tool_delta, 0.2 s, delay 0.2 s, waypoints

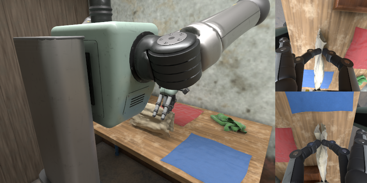R 143 354 757, -1 100 0, -66 -1 -75, 0, tips 0 -10 143, 23 89 140, 0 8 144, -23 87 141. L -25 354 904, 0 100 0, 65 0 76, 0, tips 0 11 143, 23 -85 143, 0 -6 143, -23 -78 145. Base. Camera 520, -1 32 95, 100 2 0

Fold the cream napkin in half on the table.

R499445500500500500501t500516492i500501500m500475486r500502499 L500555500500501500501t500484493i500495497m500523487r500499500 B500500500
